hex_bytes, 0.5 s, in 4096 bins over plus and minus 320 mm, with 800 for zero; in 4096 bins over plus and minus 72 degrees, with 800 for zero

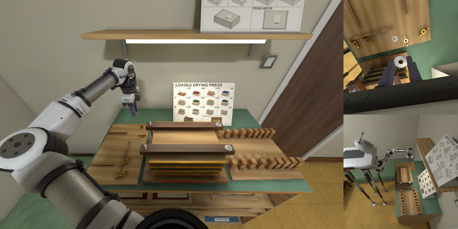R -192 380 490, 0 100 0, 3 0 100, 27. Base. Head 0 39. Camera 613, 0 63 78, 100 0 0

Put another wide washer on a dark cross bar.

5E86EF7FB800800800CFD800800800800800
